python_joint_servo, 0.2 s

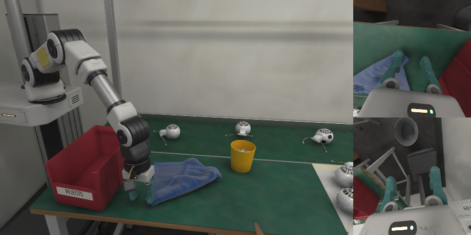R joints -30 24 7 102 -4 54 39, 397 67 181, 0 0 -100, 0 -100 0, 72. L joints 61 60 -2 72 2 44 -68, 302 643 28, 3 6 -100, -8 -99 -7, 36. Torso joints 598. Camera 784 863 490, -89 -22 -40, -24 97 0
right.servo_j([-0.522, 0.421, 0.126, 1.780, -0.064, 0.945, 0.673])
right.gripper.move(0.072)
left.servo_j([1.064, 1.045, -0.039, 1.250, 0.041, 0.775, -1.195])
left.gripper.move(0.036)
torso.move(0.598)

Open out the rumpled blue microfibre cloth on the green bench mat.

pass
